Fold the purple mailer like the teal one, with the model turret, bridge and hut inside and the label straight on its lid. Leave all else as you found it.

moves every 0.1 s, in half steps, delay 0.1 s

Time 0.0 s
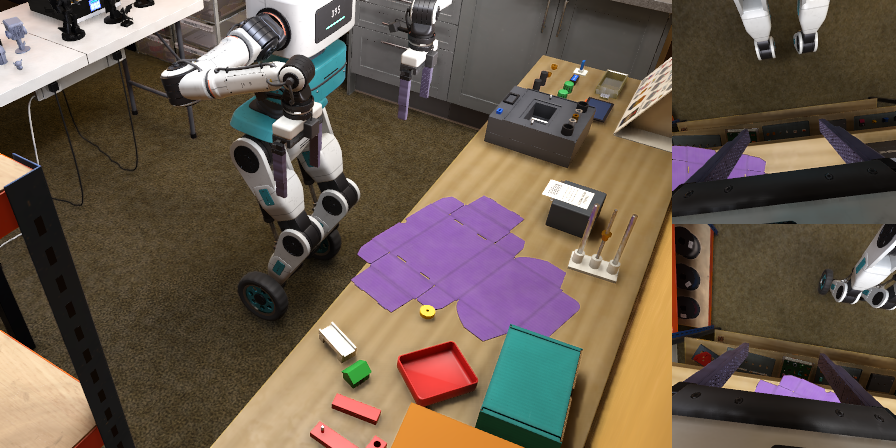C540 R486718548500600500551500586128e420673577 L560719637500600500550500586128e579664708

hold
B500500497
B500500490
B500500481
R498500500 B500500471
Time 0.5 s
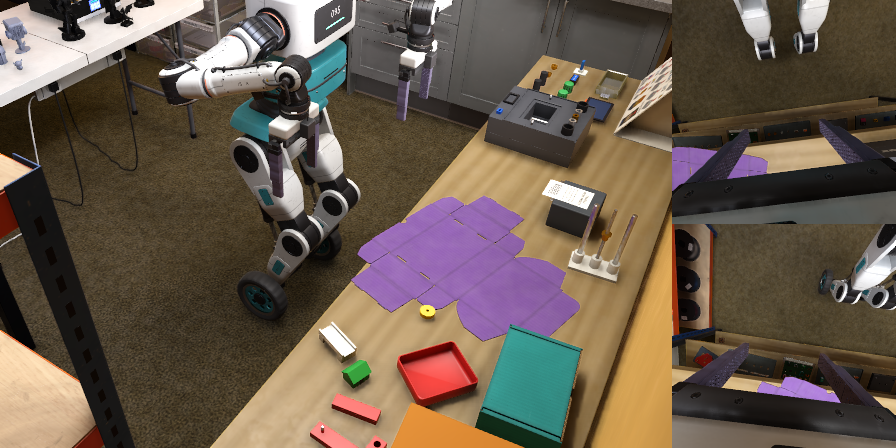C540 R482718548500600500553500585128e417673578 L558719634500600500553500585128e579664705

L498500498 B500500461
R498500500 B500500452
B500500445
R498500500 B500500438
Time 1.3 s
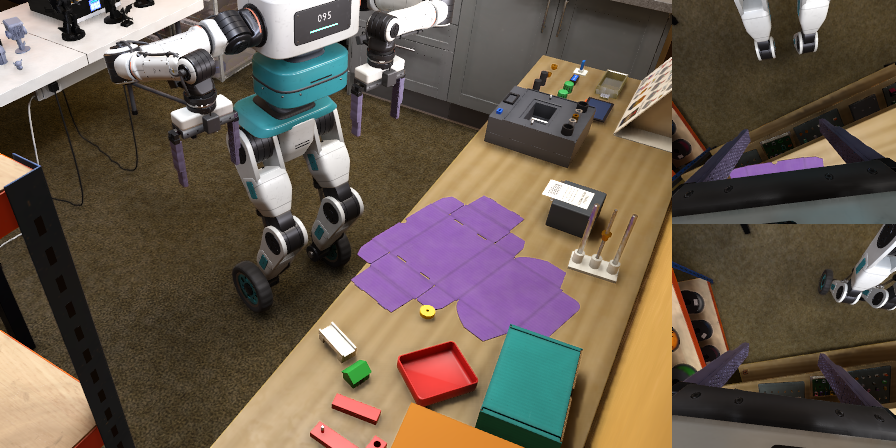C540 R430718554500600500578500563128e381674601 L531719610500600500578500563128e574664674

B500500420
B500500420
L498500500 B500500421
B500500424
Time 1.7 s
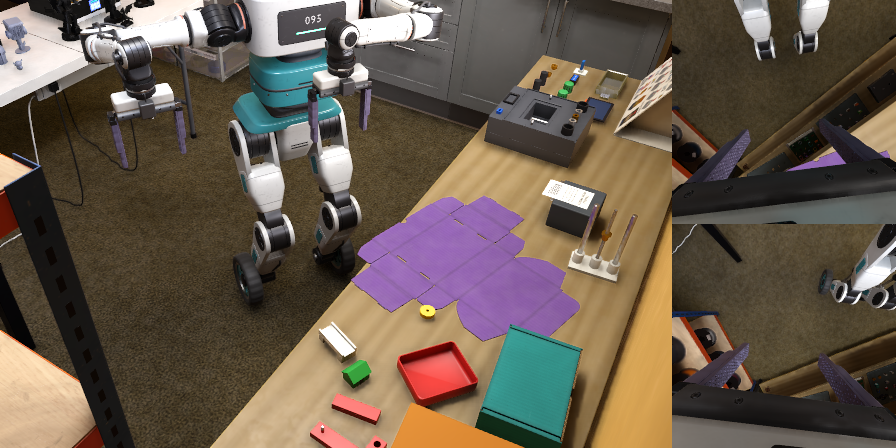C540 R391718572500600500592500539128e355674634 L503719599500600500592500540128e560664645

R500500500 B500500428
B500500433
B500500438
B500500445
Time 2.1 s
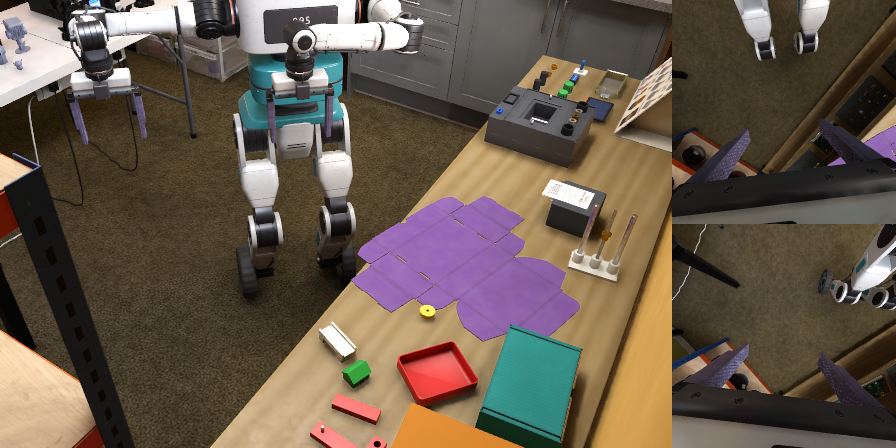C540 R368718590500600500598500522128e345674654 L482719595500600500598500522128e549664632

L502500500 B500500453
R502500498 B500500462
B500500471
B500500480
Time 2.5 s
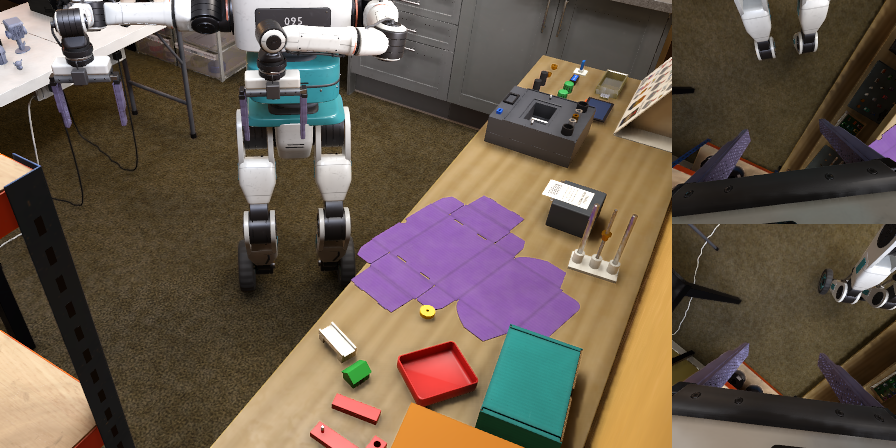C540 R353718605500600500600500508128e339674674 L468719595500600500600500509128e538664622

B500500490
R502500498 L502500500 B503500498
B511500500
B523500500
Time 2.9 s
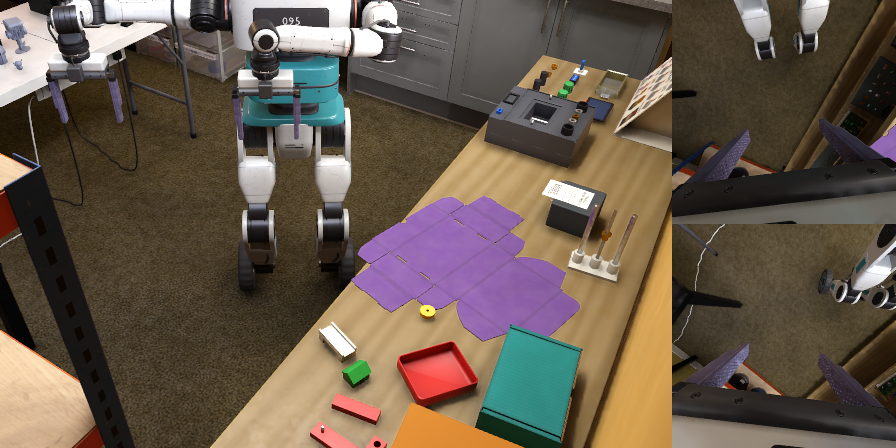C540 R351717606500600500600500506128e338673676 L465719594500600500600500506128e535664617

L500502496 B534500500
B544500499
B552500499
B559500499
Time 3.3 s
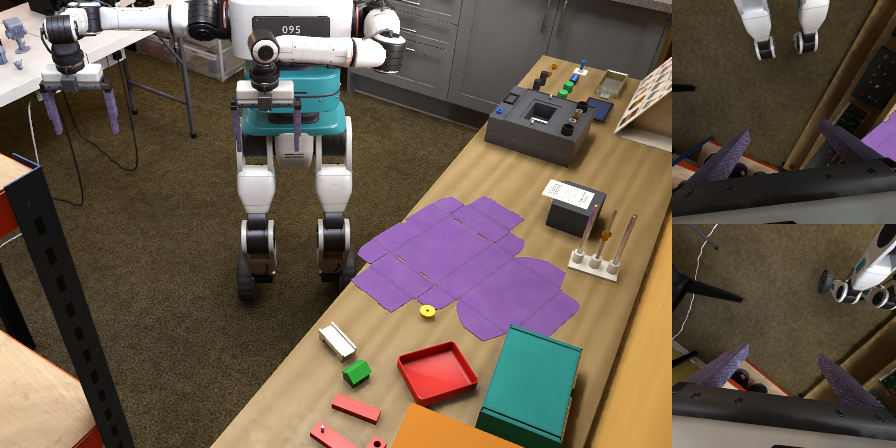C540 R352718591500600500600500505128e338673664 L466719579500600500600500506128e536664605

B563500499
B565500499
B565500499
B563500499
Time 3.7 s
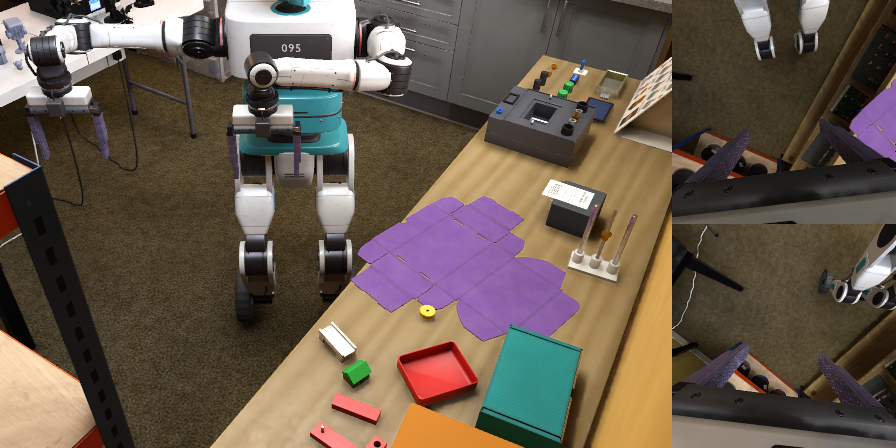C540 R353718560500600500600500505128e340673631 L467719547500600500600500505128e538664571

B559500499
B553500499
B546500499
B537500499
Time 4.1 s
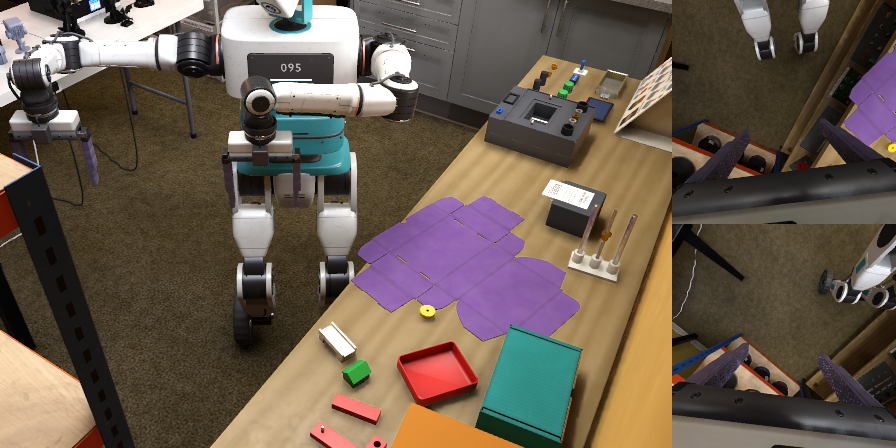C540 R354718539500600500600500505128e341673612 L468719525500600500600500505128e538664552

B527500500
B516500500
B506500501
B500500508
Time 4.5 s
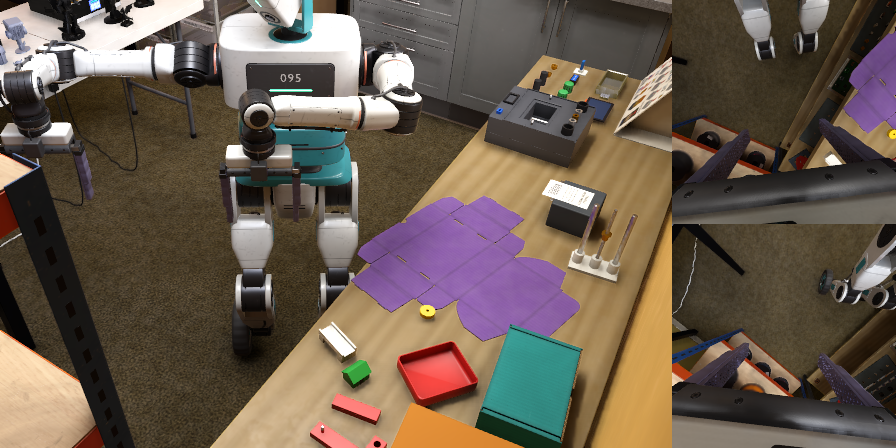C540 R354718528500600500600500505128e342673599 L469719515500600500600500505128e539664538

B499500519
B500500532
R502500498 L504500498 B500500544
R502500498 B500500553
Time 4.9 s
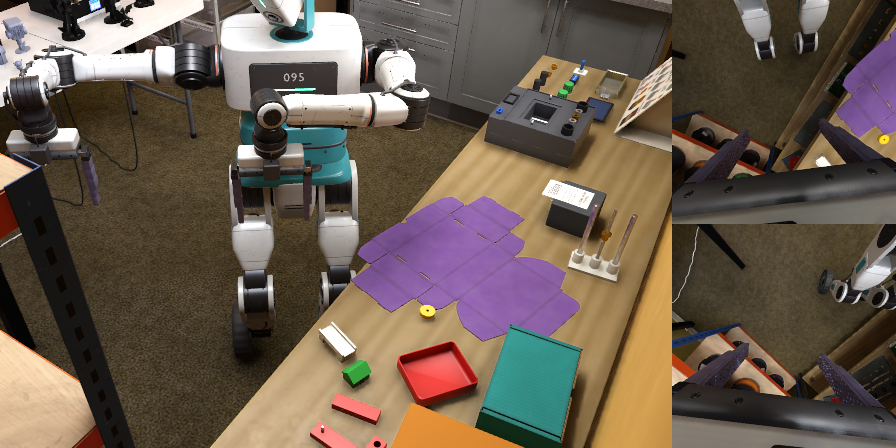C540 R361718520500600500599500512128e343673592 L476719515500600500599500512128e543664542

R502498500 B500500561
R502500498 B501500568
R502500498 B501500573
L502500500 B500500576
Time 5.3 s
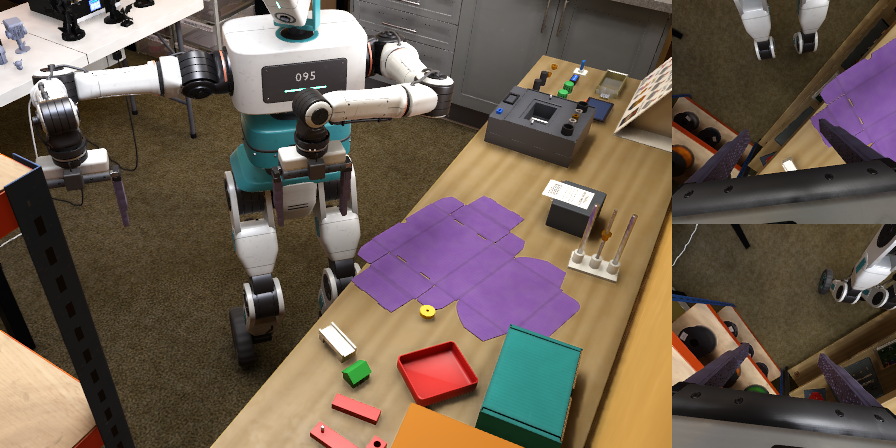C540 R384718499500600500595500531128e352673568 L498719517500600500595500531128e558664555

B500500576
B500500574
B500500571
B500500566
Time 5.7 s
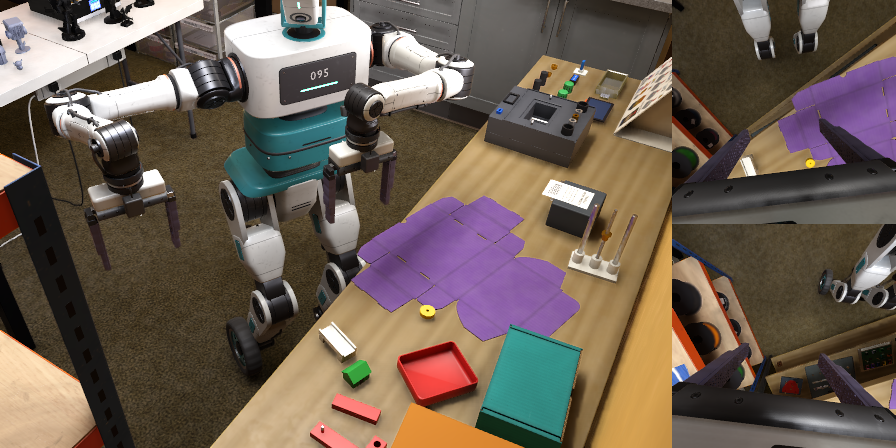C540 R415718481500600500586500552128e368672540 L522719524500600500585500552128e572664575

B500500559
B500500550
R498500500 B500500540
L498500498 B500500528
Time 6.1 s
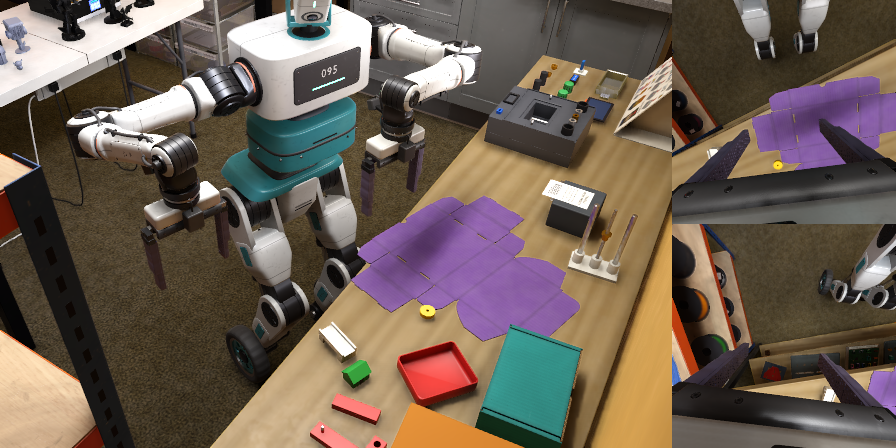C540 R441718473500600500576500566128e386672521 L539719533500600500575500566128e579664593

R498500500 B500500516
R496500500 L498500498
hold
hold
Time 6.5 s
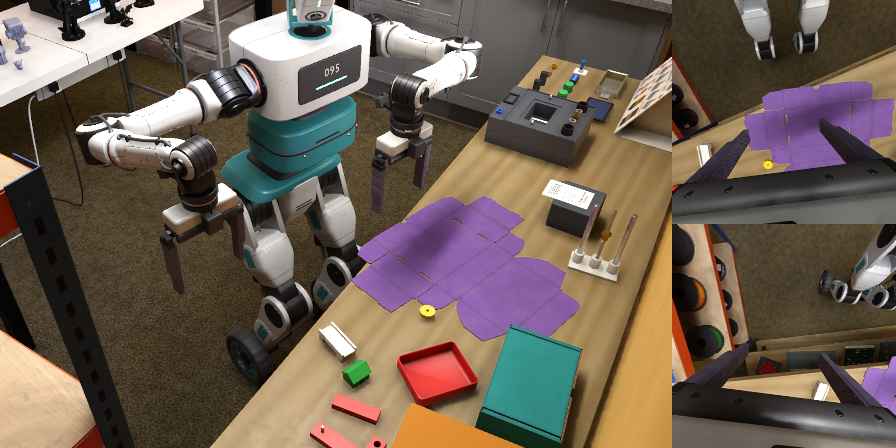C540 R447718471500600500573500569128e391673517 L542719535500600500573500569128e581664599

hold
hold
R500504500 L500502500
R500514500e500514500 L500514500e500514500
R500530500e500532500 L500532500e500532500
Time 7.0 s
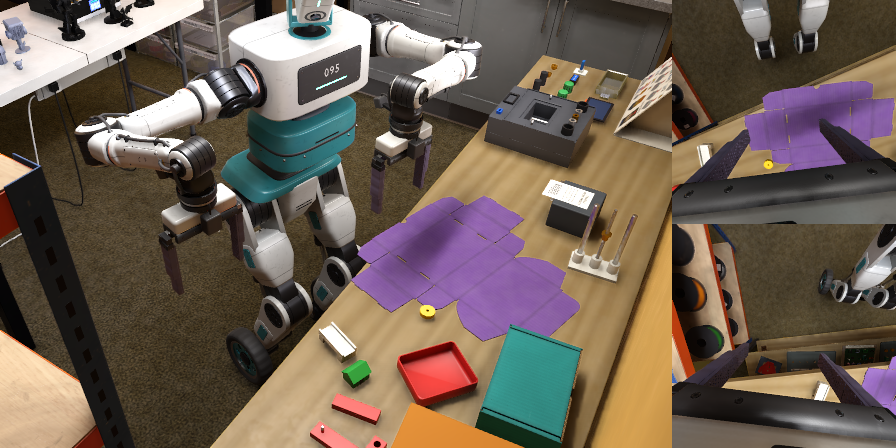C540 R446718471500600500573500569128e391673517 L542719535500600500573500569128e580664599

R500544500e500544500 L500546500e500544500
R500550500e500546500 L500548500e500546500
R500548500e500544500 L500546500e500546500
R500538500e500540500 L500538500e500542500
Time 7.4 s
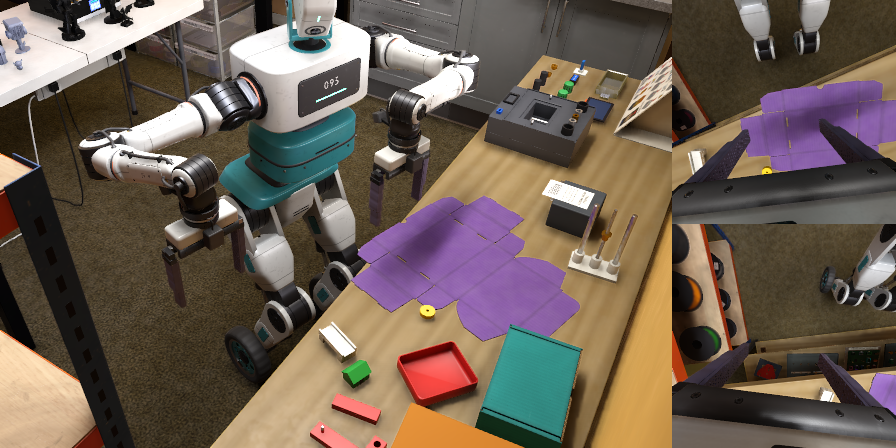C540 R446729471500600500573500569128e391684517 L542730535500600500573500569128e581676599

R500522500e502528500 L500524500e500528500
hold
hold
hold
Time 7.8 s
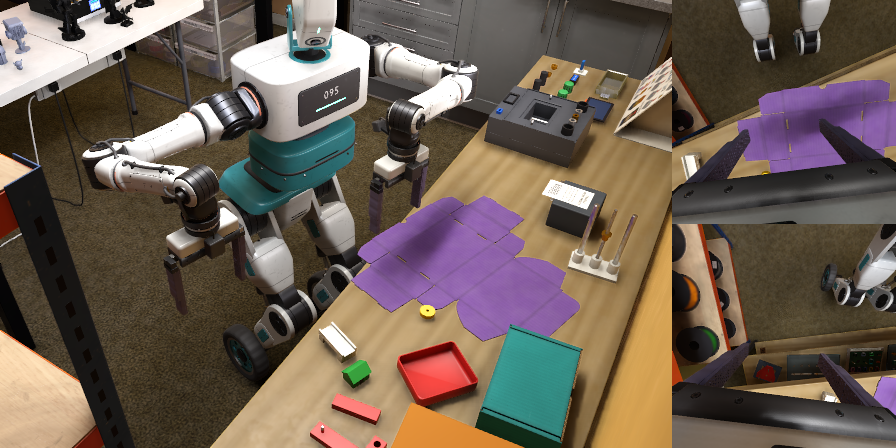C540 R446732471500600500573500569128e391688517 L542733535500600500573500569128e580679599

hold
hold
R528510520500500500460 L520508521500500500460
R555516540500500500460 L540514543500500500460
R572518550498500502460 L552518554502500500460
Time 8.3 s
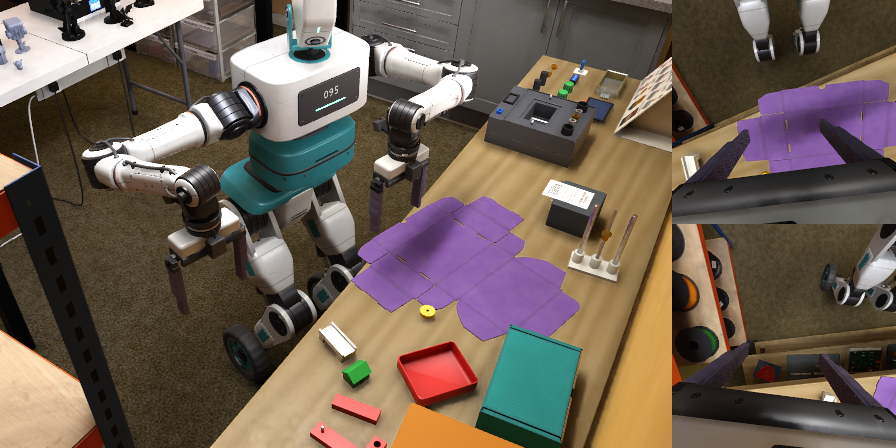C540 R449733473500600500573500568128e391687517 L544734537500600500573500569128e582679600

R576520552e526480480 L555520558
R579522556500502500460e534476477 L557522560502502498460
R581524558500502500460e538468477 L559522562502502498460
R581522558500500500460e544462476 L561522563504500498460
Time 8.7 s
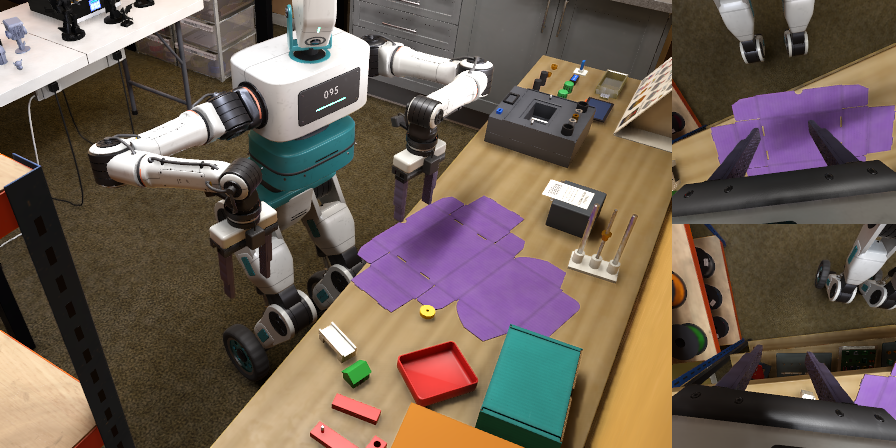C540 R465737484498600499573502568071e397682512 L556738549501600500573500568088e594683613

R581522556500500498460e554462476 L561522565504500498460
R581522556500502498469 L559522564502502500460
R581522558500502500500 L559522564502502500472
R583522558 L559522564
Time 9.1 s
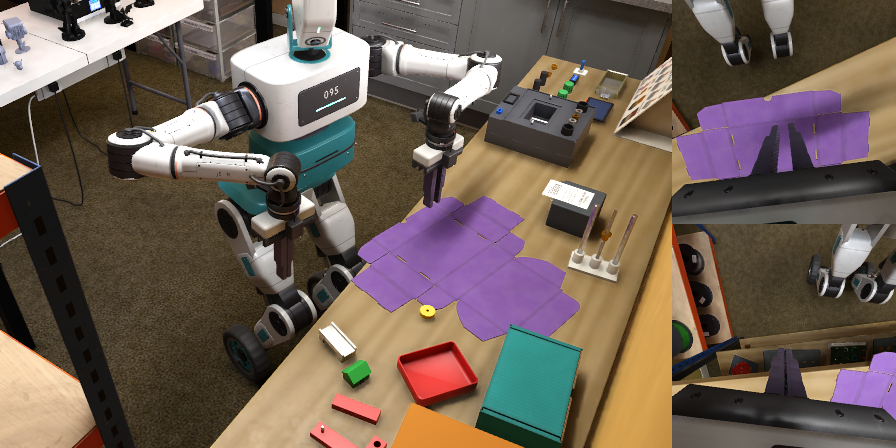C540 R483742496498600498574503567000e410673507 L569743563502600501574498568007e603686628

R583522556e587464483 L559520564502500498500
R581522556500500500500 L559520564504500498500
R581520556 L561522563
R581522556 L561524561502502498500
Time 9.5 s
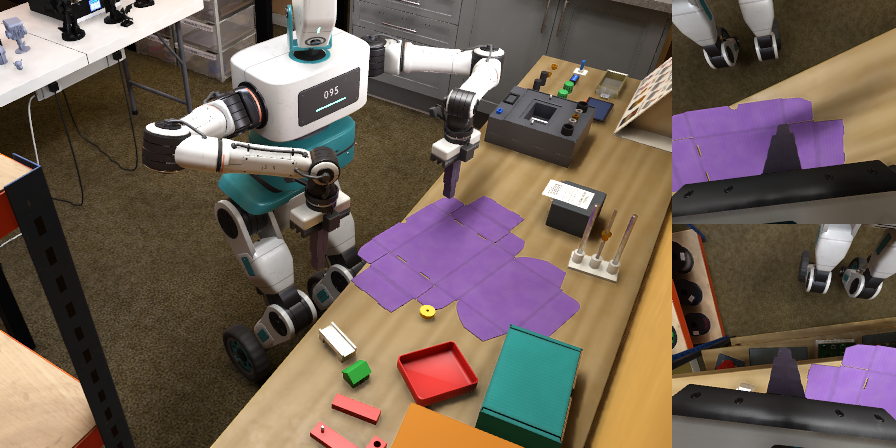C540 R500747509496600498574505567000e430665502 L582748577503600502574497567000e607689645

R580522554498502498500 L557524560
R574530550e595494507 L546532551
R564538543500500500500e583502509 L537542539502500500500
R540546527 L520546523
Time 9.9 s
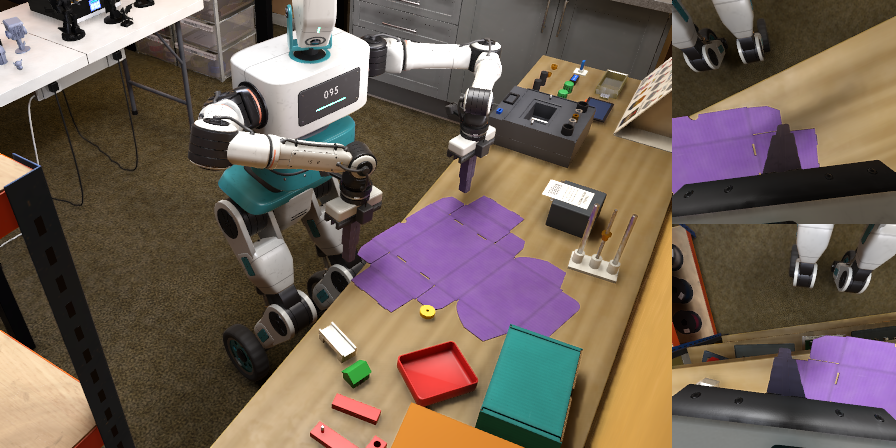C540 R518753521496600496575506566000e452663502 L594753589503600503574496567000e608692661

R517550513 L507544508
R504544504 L500534500
R502532502 L500526498
R502520500 L500516500e500498498
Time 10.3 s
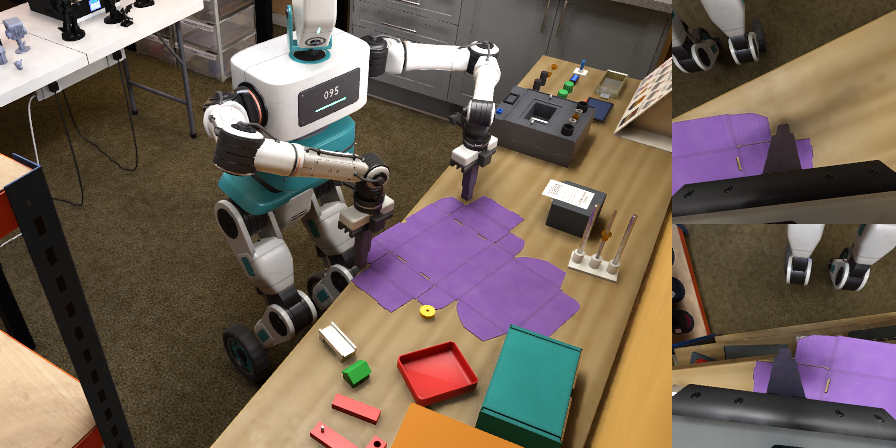C540 R523762525495600497574506567000e461667503 L597762592503600504575495566000e608696664

hold
hold
hold
R502510506 L490508495502500500500
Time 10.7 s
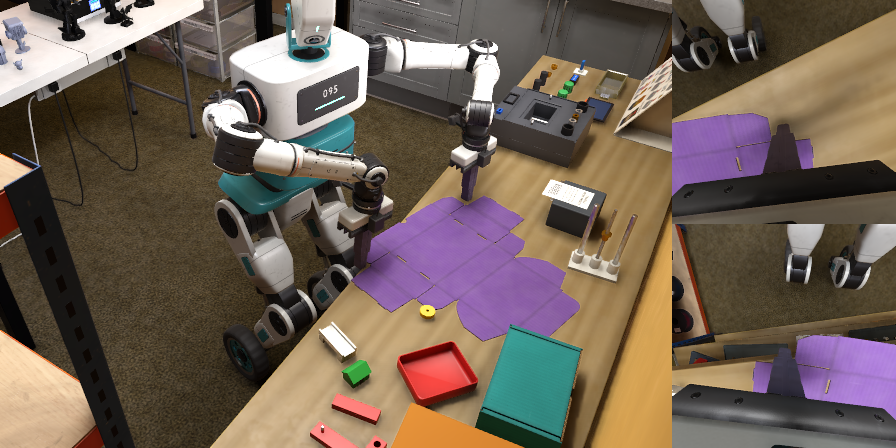C540 R523762525496600496575505566000e461667503 L597762592504600503575495566000e608695664

R503504510 L481500491
R505502514 L479500488
R509504515 L485500489
R509504513 L489502491
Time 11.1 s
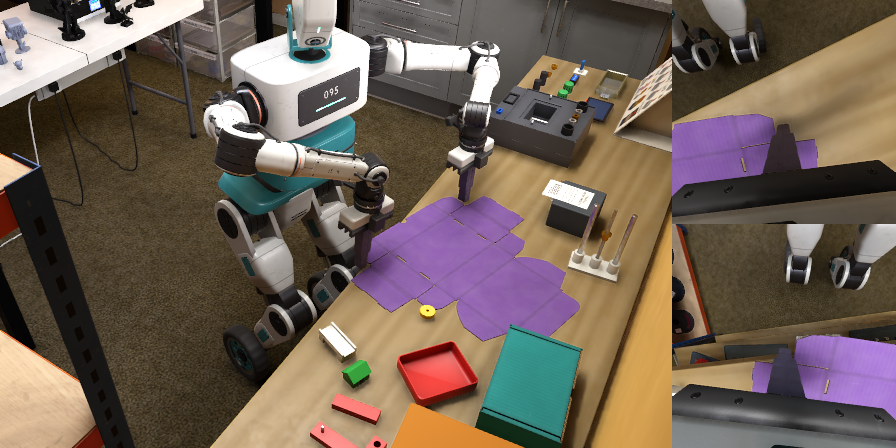C540 R524762526496600496575506566000e462667503 L594762591504600504575494566000e608695661

R511504513 L494502494
R512504519 L498500504
R512502527 L503500514
R512498525 L503496512
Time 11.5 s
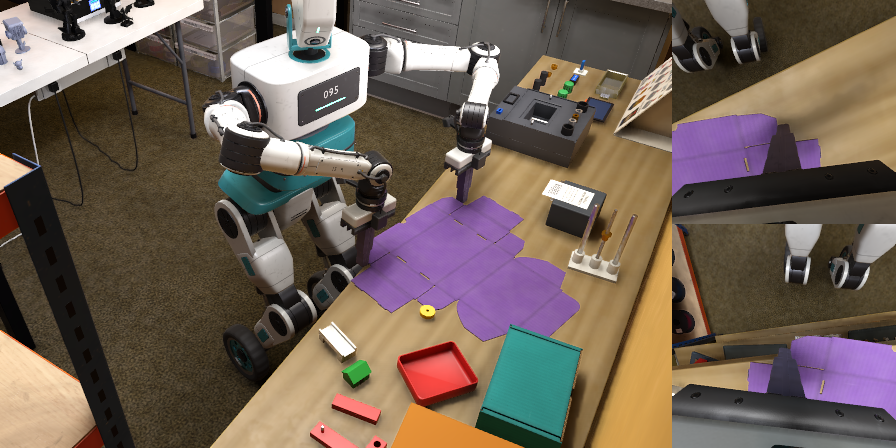C540 R525762527495600495575507566000e464667504 L593762591505600504574494567000e608695661

R509492515 L498490502
R507482508 L494480494
R509474507 L491474491
R511470509e496482506 L489470489
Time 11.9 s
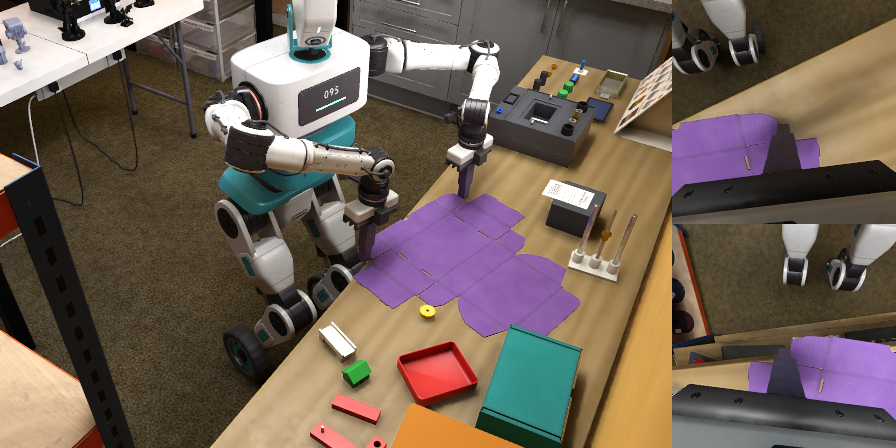C540 R526761530495600496574507566000e465666504 L595760593505600505574493567000e608694663

R513472511 L489472489
R506490506 L493492492
R500510500 L500512498
R494520494 L506522506
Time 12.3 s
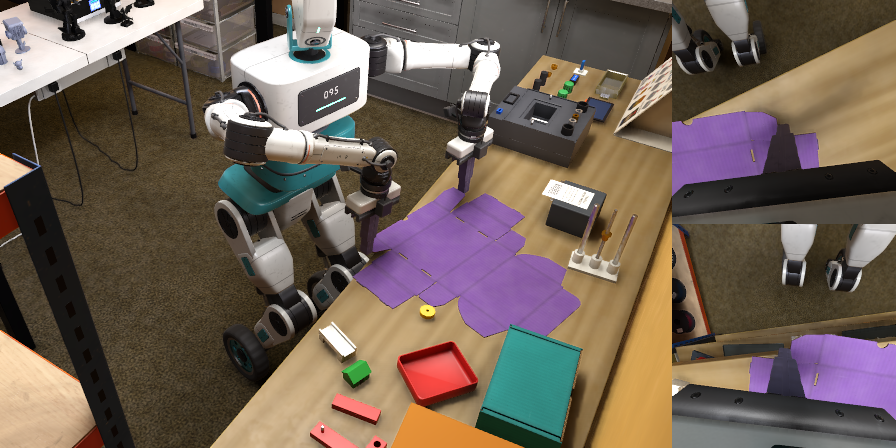C540 R527756531495600496574507566000e465663505 L594756592505600505574493567000e608693662

R489520491 L509522509
R489520491 L509522509
R494520496 L504520504
R504512504 L496512496
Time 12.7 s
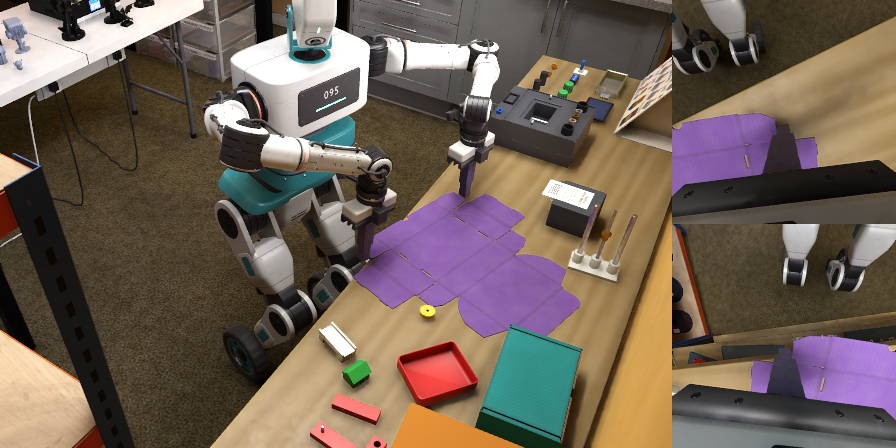C540 R525761529496600497574505567000e463666504 L595760594504600504575494566000e608694665

R513504509 L489504489
R511500509 L489500491
R509494507 L491496493
R513476513 L487476489
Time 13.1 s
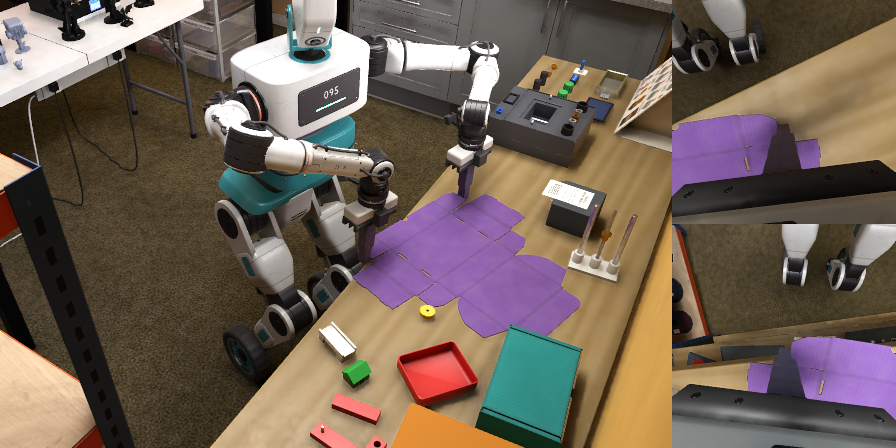C540 R526762530495600496574506566000e465667504 L595762593505600504574494567000e608695663

R520456519 L480456481
R528448526506500494500 L472450474494500506500
R537452533509500489500e501480508 L463454467489500511500
R547464540513500485500e504488506 L455466457487500513500
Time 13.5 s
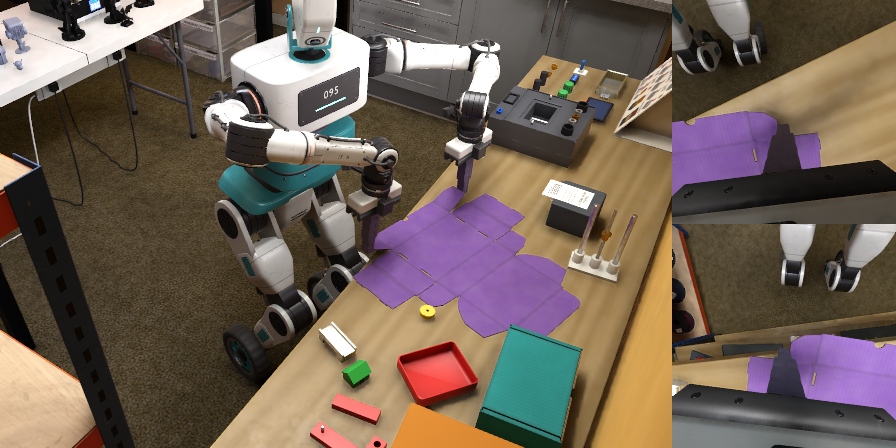C540 R528754532495600497574506567000e466664505 L592754590504600504574495567000e608692660

R554482546515500483500e510502503 L448482454487500515500
R550504544515500483500 L452502454485500517500
R545518543515500483500 L453518458483500517500e500514496
R541534537515500483500 L459536463483500517500e498520502
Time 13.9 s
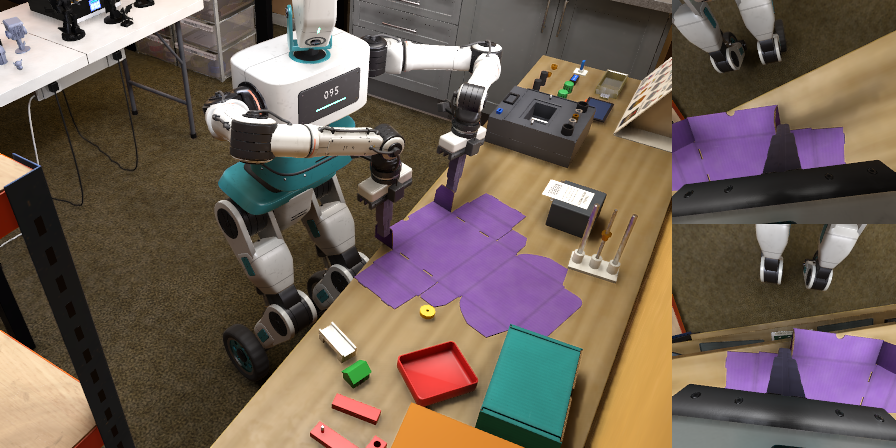C540 R538750541507600506574491566000e468663506 L582750581493600494574509567000e608692656

R534546529515500483500 L466546471485500517500
R522548520511500487500 L478548482489500513500
R509540509508500493500 L491540493494500506500
R492506497500500500500 L506506506500500500500
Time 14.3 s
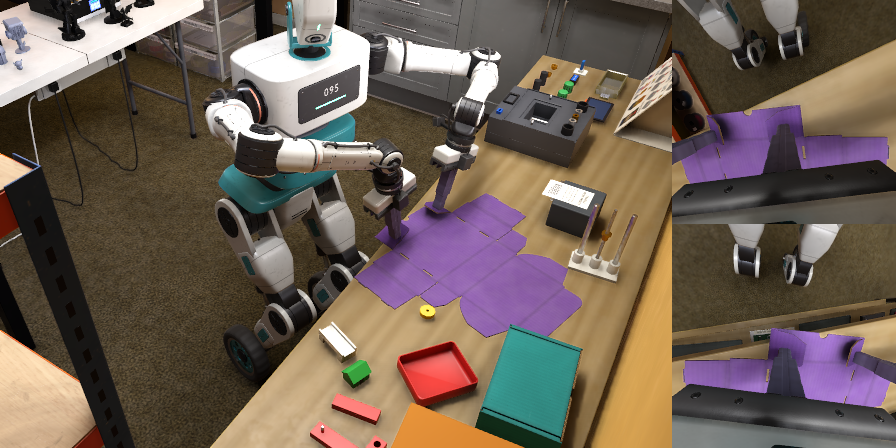C540 R546760548518597516572475565000e470671504 L574759575481597484572525565000e608699658

R477472484494500506500 L522472518506500494500
R465456465491500511500 L542454529509500489500
R460452447487500513500 L561452531511500485500
R466468428487500513500 L578468522513500485500
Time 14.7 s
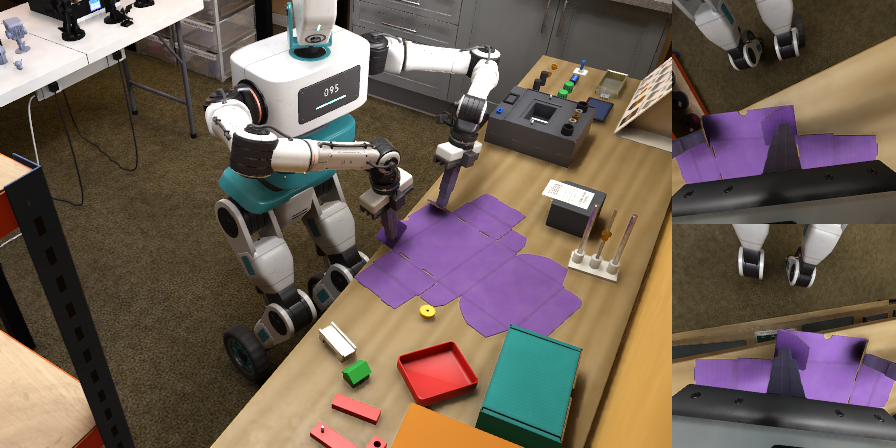C540 R542755544515598513573480565000e467668504 L579755578485598487573520565000e608696659

R481488413489500513500 L589486509511500487500
R505504409489500511500e506502506 L589502485509500489500
R525510412489500507500e523506508 L586510465505500490500e501494460
R537510415490500505500e533512507 L583512455505500490500
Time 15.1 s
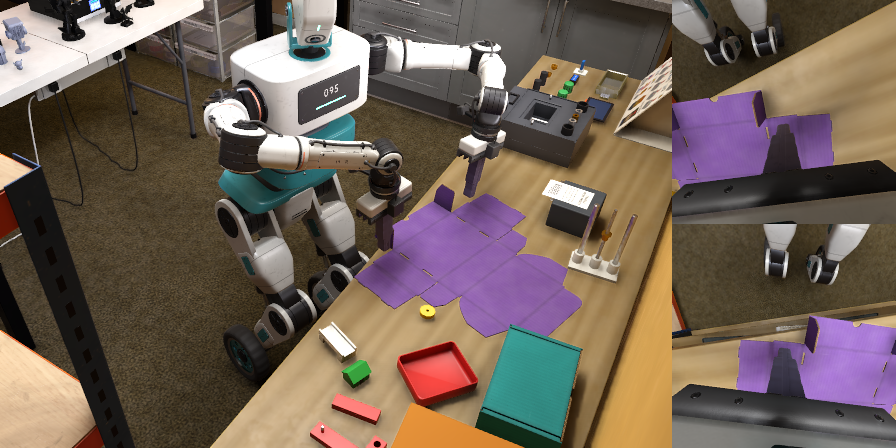C540 R537752527506600505574493567000e463666504 L597751580495600495574508567000e608693657

R539512415490500505500e537516507 L582510451503500488500
R540514419490500505500e543518511 L578516452503500488500
R540514423490500503500e541520511 L572516452501500490500
R535518433490500503500e537522511 L563518457501500492500
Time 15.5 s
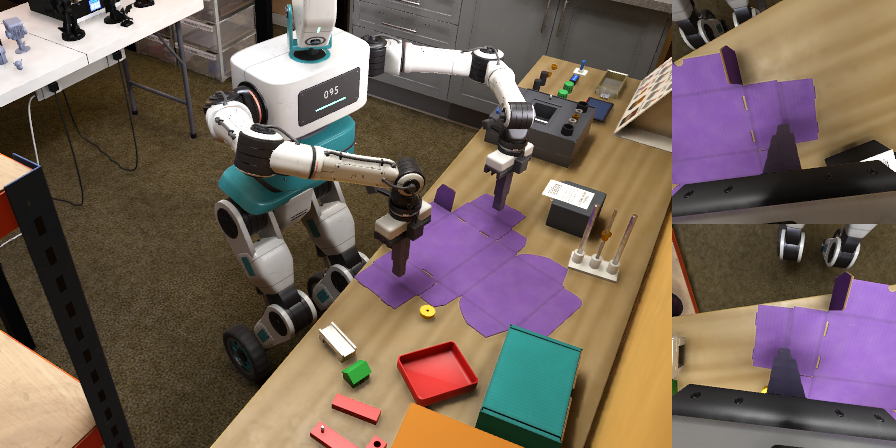C540 R546754508502600498574500567000e471670505 L615754570502600498575500567000e608692646

R528522446e535520511 L551522464501500492500
R523522462494500500500e529518510 L536524469
R518520475 L524522478500500496500
R511512487498500500500 L513514487500500496500
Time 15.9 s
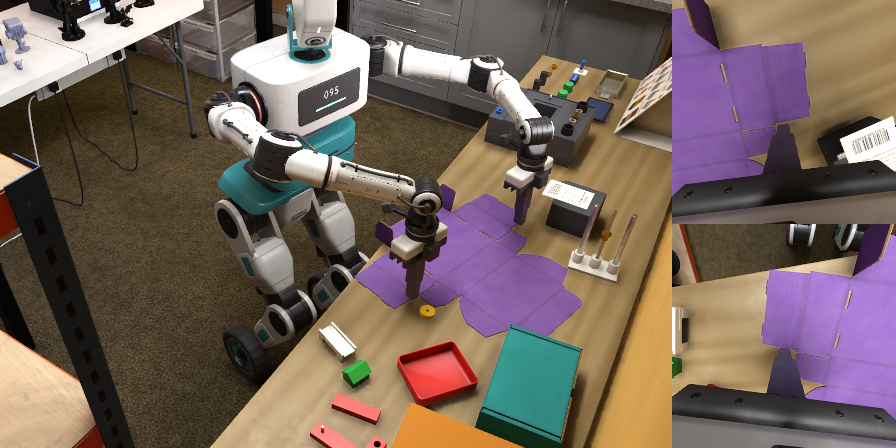C540 R552758496499600494574505567000e479674508 L626758562506600500574496567000e605693635

hold
R502500500
hold
hold
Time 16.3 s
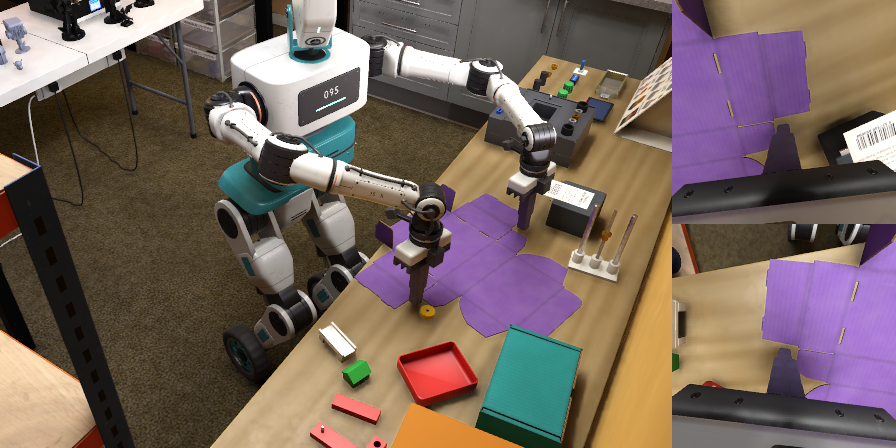C540 R553760494499600493574505567000e481676508 L628760560507600500574495567000e605693633

R504506502 L500504498
R508510503 L500510498
R510512505 L498514496
R510512505 L498512496
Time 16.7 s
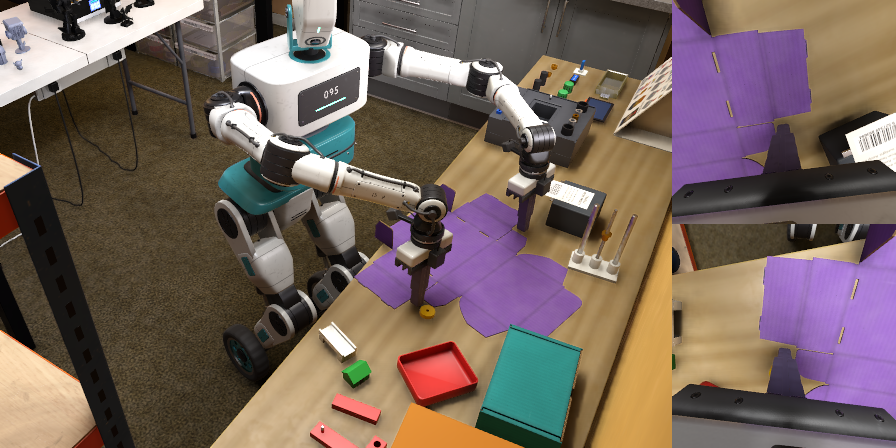C540 R554761495499600493574505567000e482677509 L628761560508600500574495567000e605694633

R510508505 L496508494
R508504505 L494504494
R511506509 L493502492
R511504511 L493502492
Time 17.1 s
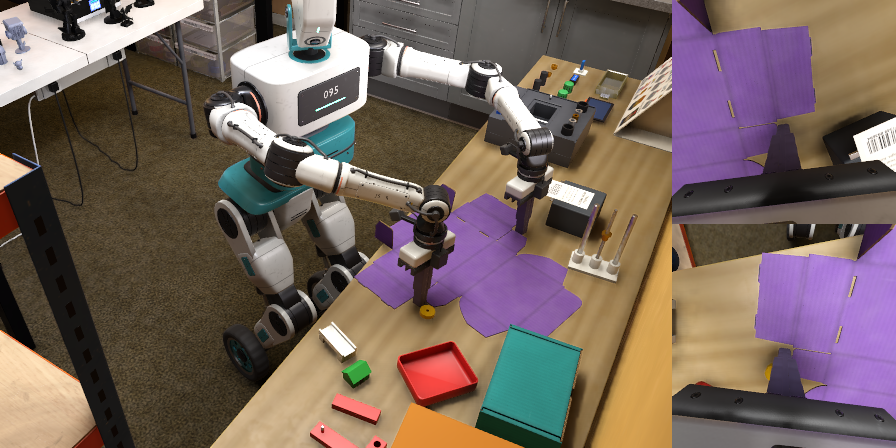C540 R556762495499600493574506567000e484678510 L627762559508600500574494567000e604695632

R509500509 L496498494
R507494508 L498492496
R507484508 L496482494
R509474507 L491472493
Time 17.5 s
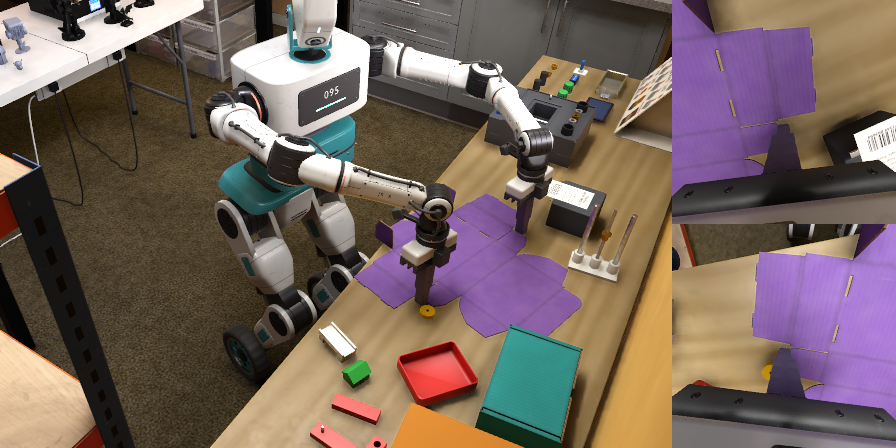C540 R557761496499600492574506567000e485678510 L627761558508600500574494567000e604694632

R511470509 L487468491
R511472509 L489472489
R504490506 L493492492
R498512500 L500512500
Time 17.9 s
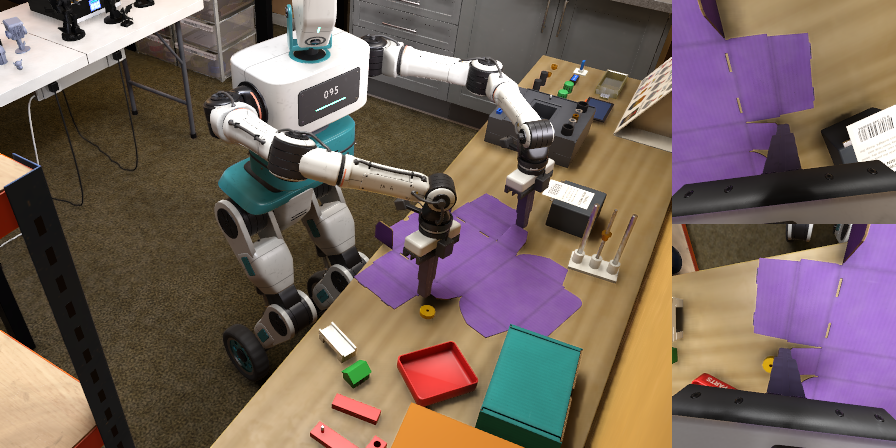C540 R558756497499600492574506567000e485676511 L625756557508600500574494567000e604692631

R492522495 L507522508
R489522491 L511520511
R489520491e494502494 L511520509
R494520496 L504520504
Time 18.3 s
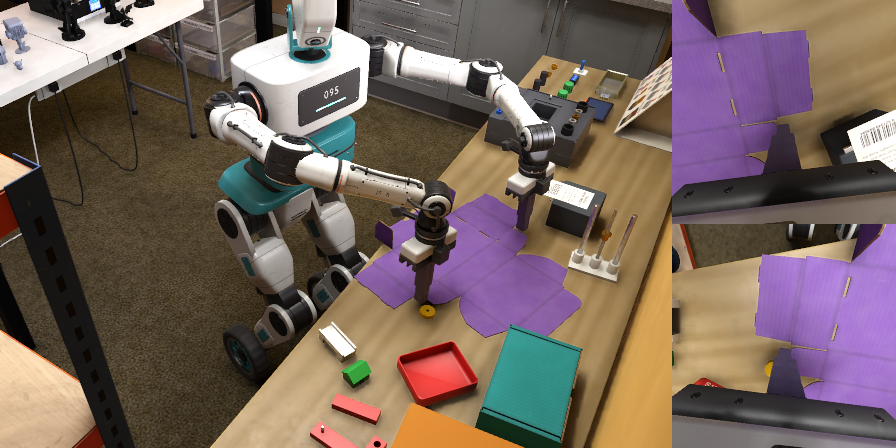C540 R556760495499600493574505567000e484677510 L627760559508600500574495567000e604693632

R504512504 L496514496
R511504511 L489504491
R513500511 L489498491
R509496507 L493494492
